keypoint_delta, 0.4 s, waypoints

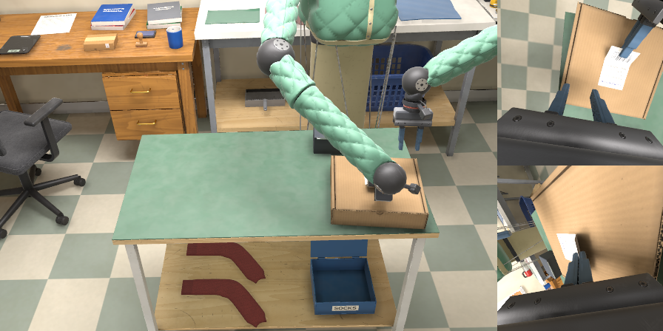R 363 1074 1233, 8 71 70, -8 70 -70, 0. L 468 1002 1333, -3 96 -27, -99 0 11, 40. Base. Camera 1165, -2 62 78, 100 4 0

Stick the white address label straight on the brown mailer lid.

R500500500500497503499503497 L434534495501500500501499500 B500500500
